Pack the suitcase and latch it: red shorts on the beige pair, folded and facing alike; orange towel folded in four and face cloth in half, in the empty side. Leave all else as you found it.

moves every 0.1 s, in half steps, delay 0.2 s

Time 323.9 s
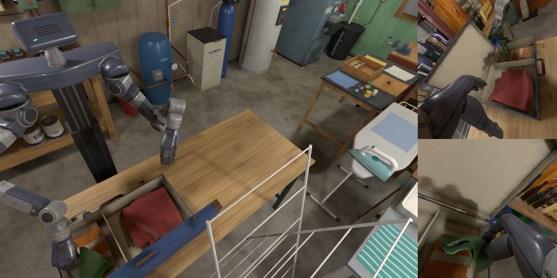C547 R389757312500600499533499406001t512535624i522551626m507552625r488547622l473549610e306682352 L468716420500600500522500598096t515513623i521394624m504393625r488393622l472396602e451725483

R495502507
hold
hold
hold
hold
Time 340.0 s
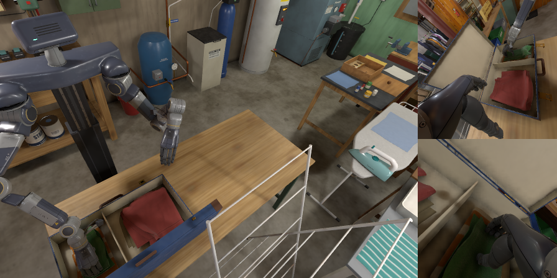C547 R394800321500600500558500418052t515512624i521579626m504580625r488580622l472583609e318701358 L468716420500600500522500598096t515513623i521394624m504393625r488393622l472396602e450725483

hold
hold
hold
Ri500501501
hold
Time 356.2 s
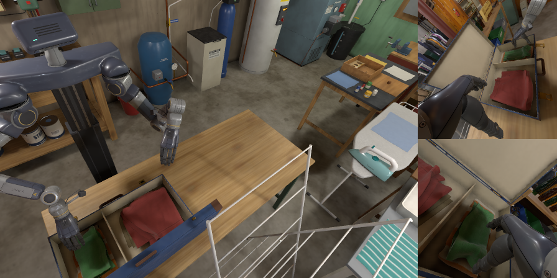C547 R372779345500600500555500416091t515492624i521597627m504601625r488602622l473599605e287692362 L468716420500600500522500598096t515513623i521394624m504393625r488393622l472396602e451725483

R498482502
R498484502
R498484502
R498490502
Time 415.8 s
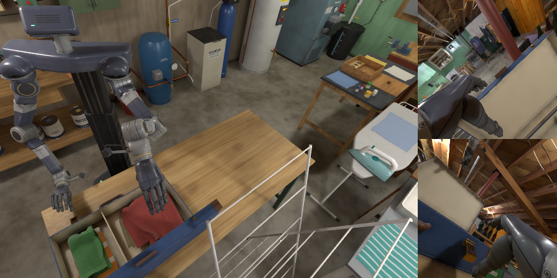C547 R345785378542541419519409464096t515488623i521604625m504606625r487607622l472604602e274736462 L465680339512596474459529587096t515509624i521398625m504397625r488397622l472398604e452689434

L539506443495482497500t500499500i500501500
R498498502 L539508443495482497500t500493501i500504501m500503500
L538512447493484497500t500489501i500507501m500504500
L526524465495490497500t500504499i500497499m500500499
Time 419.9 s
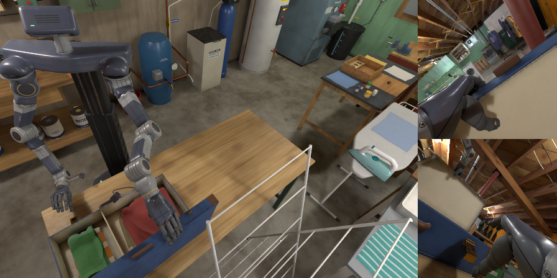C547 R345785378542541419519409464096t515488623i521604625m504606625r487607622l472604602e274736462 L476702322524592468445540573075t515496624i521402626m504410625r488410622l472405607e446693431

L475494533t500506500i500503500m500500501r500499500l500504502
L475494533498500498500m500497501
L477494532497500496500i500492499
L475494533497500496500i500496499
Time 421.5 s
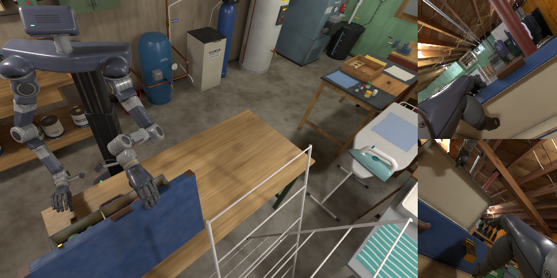C547 R345785378542541419519409464096t515488623i521604625m504606625r487607622l472604602e274736462 L456702349532585458448552568069t515495625i521411626m504411626r488411622l473411609e446717450

L467522544495500497500
L471520542495500497500l498496499
L480512526l499498499
hold
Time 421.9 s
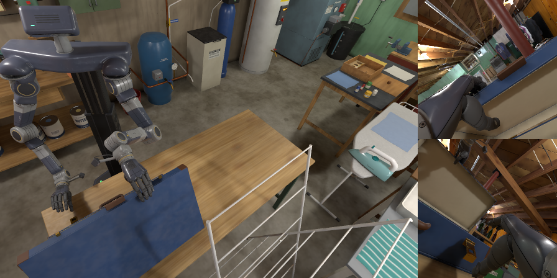C547 R345785378542541419519409464096t515488623i521604625m504606625r487607622l472604602e274736462 L448707360534582455450557565069t515495625i521411626m504411626r488411622l473410609e441725459

hold
hold
Lt500498500l500497499
L500498502
hold
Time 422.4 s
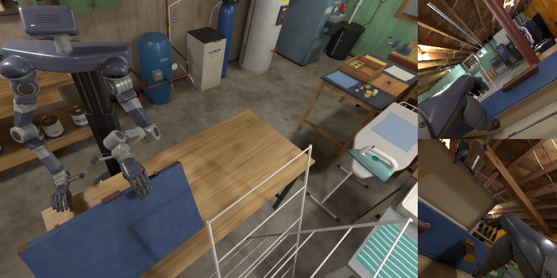C547 R345785378542541419519409464096t515488623i521604625m504606625r487607622l472604602e274736462 L446708362534582454450557565070t515497624i521411626m504411626r488411622l473412609e439728462

hold
Lt500497500
hold
Lt499497500
L495502507
L484512523497500496500t499497500
L472526537493500495500e473530545
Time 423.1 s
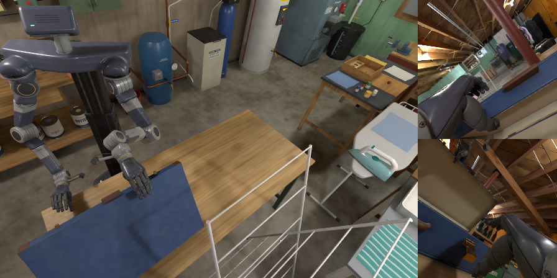C547 R345785378542541419519409464096t515488623i521604625m504606625r487607622l472604602e274736462 L446708362535582454450557565069t515496624i521411626m504411626r488411622l473410609e439728462

L467536546491500495500t500501500
L466540548493500493500
L466544548493500493500t501501500
L465548545491500493500t501500500
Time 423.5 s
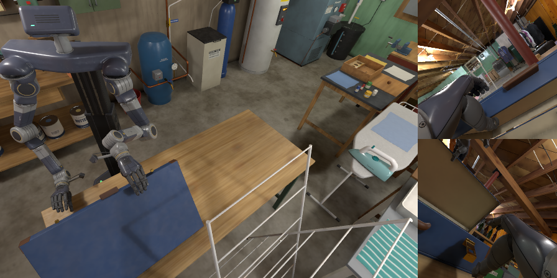C547 R345785378542541419519409464096t515488623i521604625m504606625r487607622l472604602e274736462 L441713368537579451452561563067t514494624i521411626m504411626r488411622l473410609e433734471

L469550542491500493500
L470548540491500493500
L470552540493500493500e355488580
L472556539493500493500
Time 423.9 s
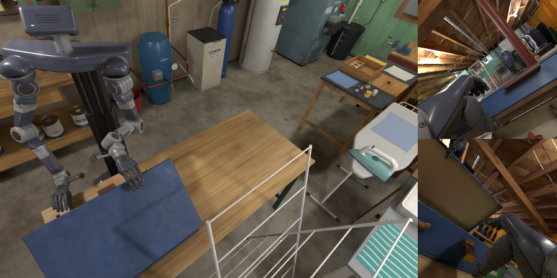C547 R345785378542541419519409464096t515488623i521604625m504606625r487607622l472604602e274736462 L433724379541573445456569558070t515496624i521411626m504411626r488411622l473410609e411742490

L474560537493500493500
L476560535493500493500
L477562530493500493500t499498501
L478562528491500493500
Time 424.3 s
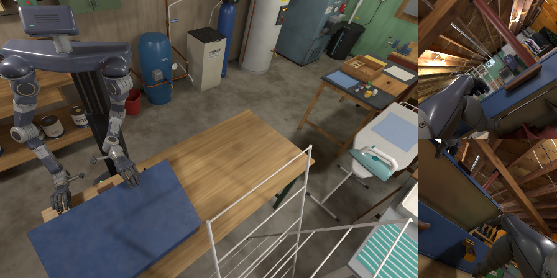C547 R345785378542541419518409464096t515488623i521604625m504606625r487607622l472604602e274736462 L427737387545567441459574553070t516496624i521411626m504411626r488411622l473410609e383737506

L482562525491500493500
L486560523491500493500t500496501
L489556520491498495500t501496500
L491550516491498495500
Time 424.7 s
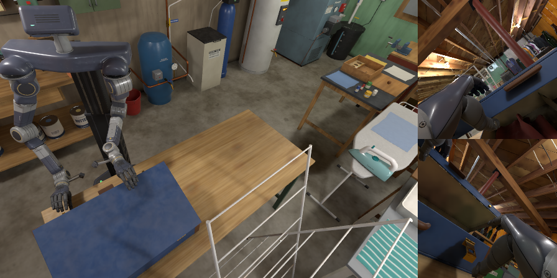C547 R345785378542541419519409464096t515488623i521604625m504606625r487607622l472604602e274736462 L423749392547562438463578550070t514497625i521411626m504411626r488411622l473410609e383734515

L492548514493498495500
L494548511493500495500
L496544511493500495500e512506488
L495538509495500497500
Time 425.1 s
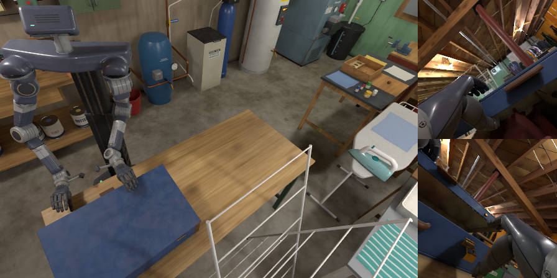C547 R345785378542541419519409464096t515488623i521604625m504606625r487607622l472604602e274736462 L420763396550556434466583544069t515495625i521411626m504411626r488411622l473410609e390735517

L495528509495500497500t500497500
L493518509495500495500
L493514509
L495512509
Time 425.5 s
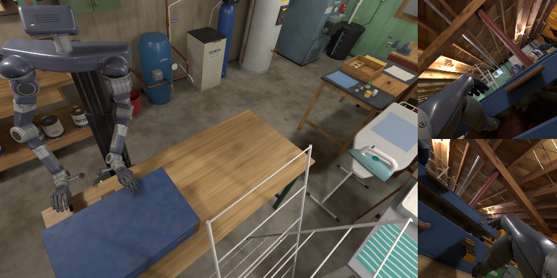C547 R345785378542541419519409464096t515488623i521604625m504606625r487607622l472604602e274736462 L419771397552551431469586540069t515495624i521411626m504411626r488411622l473410609e393736515

L497506507
hold
hold
hold
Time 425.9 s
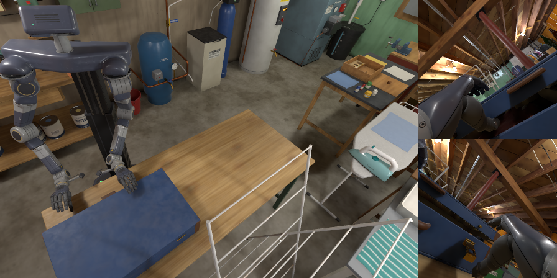C547 R345785378542541419519409464096t515488623i521604625m504606625r487607622l472604602e274736462 L418773398552550431470587540069t515495624i521411626m504411626r488411622l473410609e394737514

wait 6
Lt499497500
L499500504
L497504507
L495506509
L495504509
L495502509t500497500
L495500507
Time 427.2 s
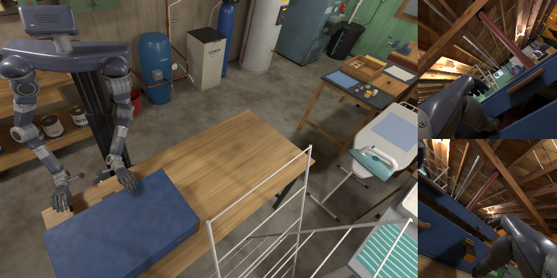C547 R345785378542541419519409464096t515488623i521604625m504606625r487607622l472604602e274736462 L418774399552550431470587540069t515495624i521411626m504411626r488411622l473410609e394737514

L495500507
L497500507
L497498507
L495498507
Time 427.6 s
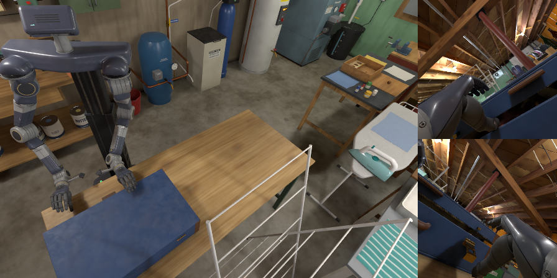C547 R345785378542541419519409464096t515488623i521604625m504606625r487607622l472604602e274736462 L417775400552550431470587540069t515495624i521411626m504411626r488411622l473410609e394736515

L495500507
L497500507
L497500507
L497500507
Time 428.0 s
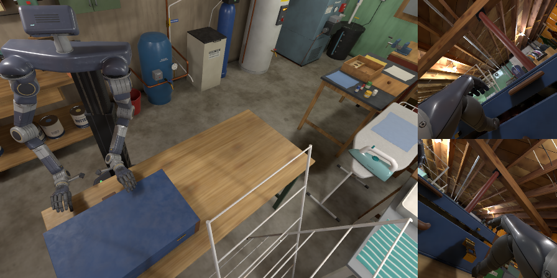C547 R345785378542541419519409464096t515488623i521604625m504606625r487607622l472604602e274736462 L416775401552550431470587540068t515495624i521411626m504411626r488411622l473410609e393736515

L497502507
L495502507
L493504509t500500501
L492508514
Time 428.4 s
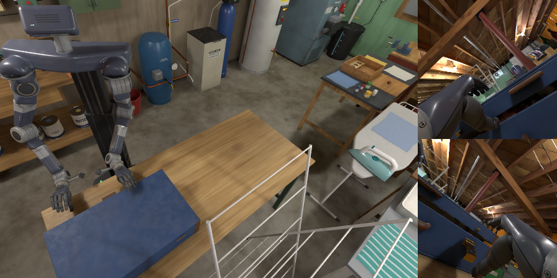C547 R345785378542541419519409464096t515488623i521604625m504606625r487607622l472604602e274736462 L415775402552550431470587540067t515493624i521411626m504411626r488411622l473410609e393736515

L492510514t500502500
L494508511t500501500
L495504507
L498502502t500501500
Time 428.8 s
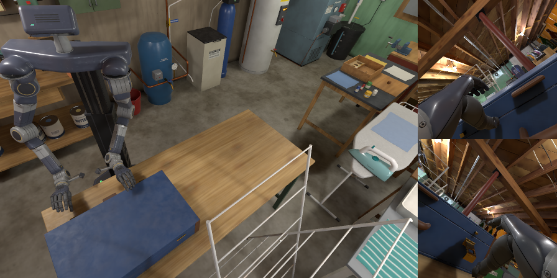C547 R345785378542541419519409464096t515488623i521604625m504606625r487607622l472604602e274736462 L414777404552550431470587540067t515493625i521411626m504411626r488411622l473410609e393736516

hold
hold
hold
hold
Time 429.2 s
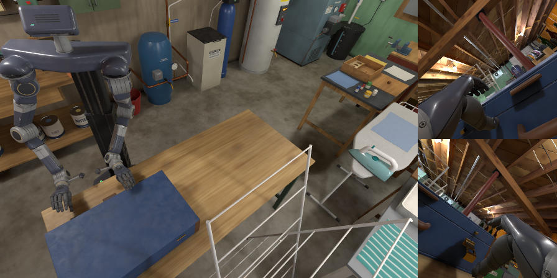C547 R345785378542541419519409464096t515488623i521604625m504606625r487607622l472604602e274736462 L413778405552550431470587540068t515495625i521411626m504411626r488411622l473410609e393736516

hold
L502500502
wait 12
L504502497505500505500
L505506495512500510500e483496507
L508506497514498512500
L506506497514500512500
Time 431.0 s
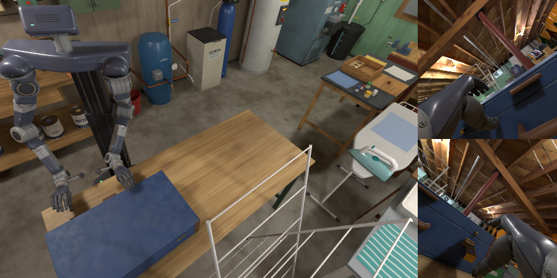C547 R345785378542541419519409464096t515488623i521604625m504606625r487607622l472604602e274736462 L414778404551552432469585541068t515495625i521411626m504411626r488411622l473410609e393736516

L504506497512500508500
L504506499507500507500
L502508500507500505500
L502508500507500505500
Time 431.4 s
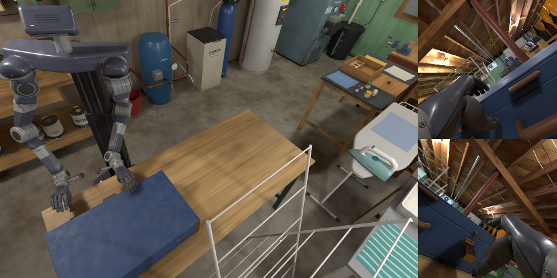C547 R345785378542541419519409464096t515488623i521604625m504606625r487607622l472604602e274736462 L415780403547562437462579549068t515495625i521411626m504411626r488411622l473410609e390735518

L502504500
hold
hold
Rt502506502i501506498m500507499r500506498l499503498
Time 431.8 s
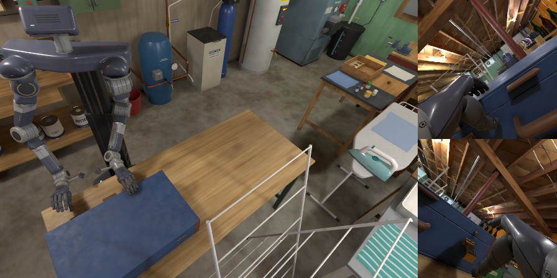C547 R345785378542541419519409464096t515488623i521604625m504606625r487607622l472604602e274736462 L415782403545567441459575553069t515495625i521411626m504411625r488411622l473410609e389734518

Rt504522502i502507497m500517495r498516493l497505497
Ri502507497m500517495r498516493
Rt503518500i501507497m500514495r498515492l497505497
Rm500509497r499509495l498505496
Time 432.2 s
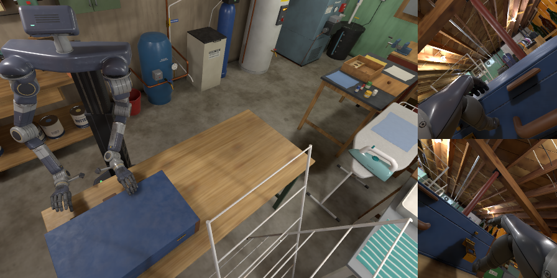C547 R345785378542541419519409464096t517500625i522608623m504617623r486617618l470607601e274736462 L415782403545567441459575553069t515495625i521411626m504411625r488411622l473410609e389734518

Ri500507497m500506498l498505496
Ri501507496m501505499 Li500501499
Ri501507496m501505499l498504496
Ri501506496l499504497 Li500502499
